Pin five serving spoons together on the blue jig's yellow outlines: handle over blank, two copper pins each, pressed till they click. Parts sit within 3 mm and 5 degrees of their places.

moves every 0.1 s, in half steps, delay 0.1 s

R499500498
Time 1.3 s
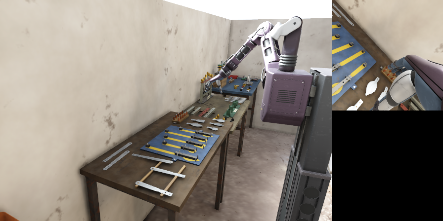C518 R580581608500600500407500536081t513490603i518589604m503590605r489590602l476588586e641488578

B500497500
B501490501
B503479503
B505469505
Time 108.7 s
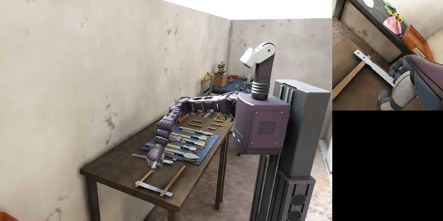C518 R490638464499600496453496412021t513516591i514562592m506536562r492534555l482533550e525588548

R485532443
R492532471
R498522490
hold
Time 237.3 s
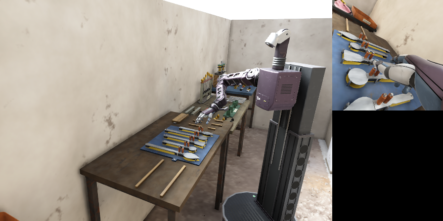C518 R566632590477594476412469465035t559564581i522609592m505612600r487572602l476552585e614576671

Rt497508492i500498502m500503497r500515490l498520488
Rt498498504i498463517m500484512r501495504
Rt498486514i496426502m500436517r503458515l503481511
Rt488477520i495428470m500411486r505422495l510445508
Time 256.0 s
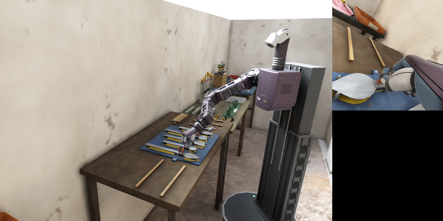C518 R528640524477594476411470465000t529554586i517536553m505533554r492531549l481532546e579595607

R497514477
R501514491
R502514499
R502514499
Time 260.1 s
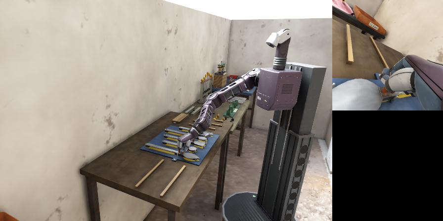C518 R522646520475594476412467465000t529554586i517536553m504534553r492532549l481532546e579596599

R500494500
R500456500
R503418503m500500501e477456527
R523404523506500493500m500501499r501500500
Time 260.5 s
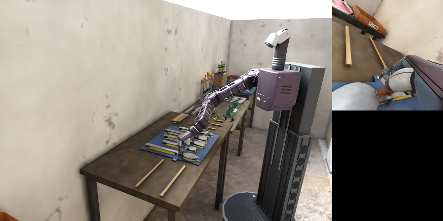C518 R522641520477594476412469465000t529554586i517536553m505533556r491531550l481532546e578595601

R545412544513502486500m499501498
R561428561521502478500r500500499
R568438569525502476500m500500499
R568448569525502476500e489442550
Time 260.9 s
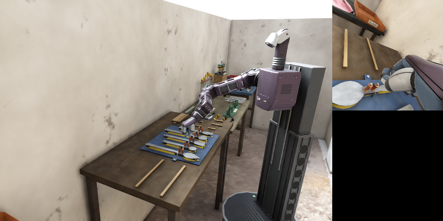C518 R531625530486598485409481464000t529554586i517536553m504534554r492531549l481532546e574584610

R561456561521502478500e488430542
R546468548516500482500e489430531
R533476532512500488500e492440517
R518488516508500492500e496462510
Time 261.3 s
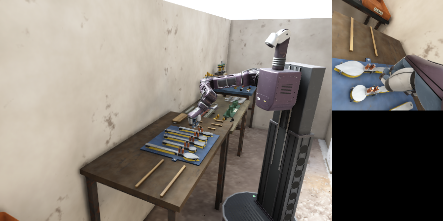C518 R541617542498600498407497463000t529554586i517536553m505534554r491531549l481532546e572572619

R509496505e498486501
hold
hold
hold
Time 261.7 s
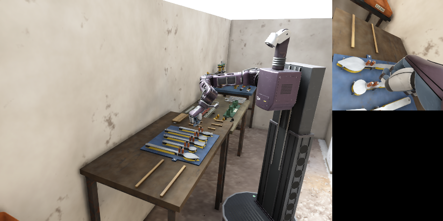C518 R543616543500600500407500463000t529554586i517536553m505534554r491531549l481532546e571567620

hold
hold
hold
R504500498
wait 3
Rt500500501i500498503
Rt499491509i499494519m500499509r500499503
Rt498469519i500508543m499506531r500498521l501496509
Rt489451518i502540549m499530547r498520547l500503531
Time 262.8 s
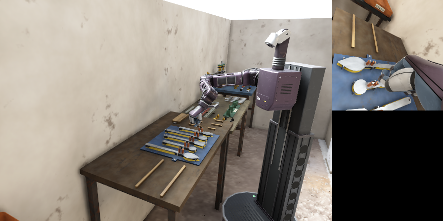C518 R543616543500600500407500463000t529548592i517530564m504532560r491530551l482531546e571567620

Rt487449508i502552533m501550540r498552548l497530544
Rt488463499i502545507m501548519r498554529l491555529
Rt492481496i499523497m498526503r500539506l496552507
Rm499513499r500518498l500527496
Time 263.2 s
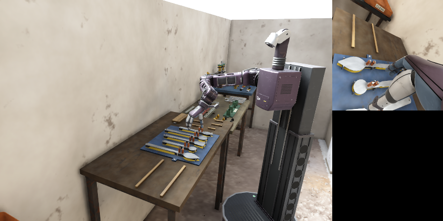C518 R543616543500600500407500463076t516494605i519584606m505582606r489578604l475569592e571567620

Rl501510496
Rl501504498
hold
hold
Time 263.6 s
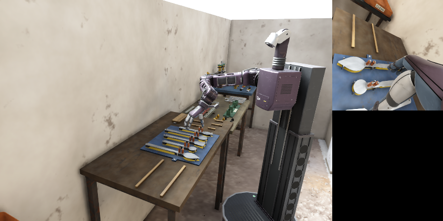C518 R543616543500600500407500463081t513490603i518587605m504590605r489590602l476587586e571567620

hold
hold
hold
hold
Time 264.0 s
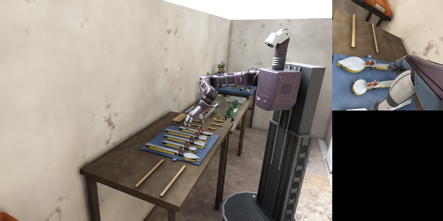C518 R543616543500600500407500463081t513489603i518587605m504590605r489590602l477588586e571567620

hold
hold
hold
hold
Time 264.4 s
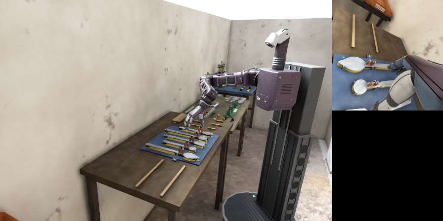C518 R543616543500600500407500463081t513489603i518587605m504590605r489590602l477588586e571567620

done
